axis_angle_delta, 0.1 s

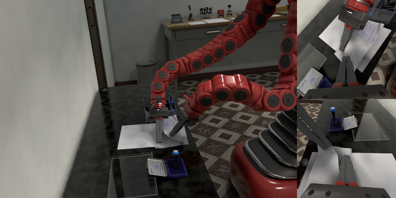R 666 124 496, 10 70 -70, 99 -15 0, 0. L 609 155 537, 48 -35 -80, -76 -63 -18, 2. Camera 726 1094 1075, -3 -93 -37, -99 7 -9

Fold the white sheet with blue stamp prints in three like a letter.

right position: 0.0 -0.1 -0.3; rotation: -0.98 0.18 -0.09 0.4
left position: -0.4 0.3 0.5; rotation: -0.01 0.99 -0.16 0.1; gripper: 0.0
